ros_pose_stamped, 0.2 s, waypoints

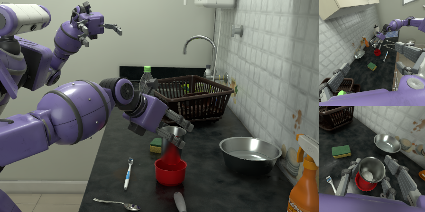R 639 -163 158, 63 52 -58, 63 -77 0, 66. L 395 279 385, 48 -83 -27, -88 -46 -12, 128. Camera 548 -1109 505, 5 96 -28, 100 -4 3
right_pose: {position: {x: 0.6391, y: -0.1634, z: 0.1583}, orientation: {x: -0.837, y: -0.299, z: -0.432, w: 0.155}}
right_gripper: {position: 0.0659}
left_pose: {position: {x: 0.3954, y: 0.2787, z: 0.3847}, orientation: {x: 0.665, y: -0.442, z: 0.539, w: 0.270}}
left_gripper: {position: 0.1280}

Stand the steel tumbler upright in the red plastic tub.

right_pose: {position: {x: 0.6380, y: -0.1644, z: 0.1303}, orientation: {x: -0.837, y: -0.299, z: -0.432, w: 0.155}}
right_gripper: {position: 0.0635}
left_pose: {position: {x: 0.3955, y: 0.2786, z: 0.3848}, orientation: {x: 0.665, y: -0.442, z: 0.539, w: 0.270}}
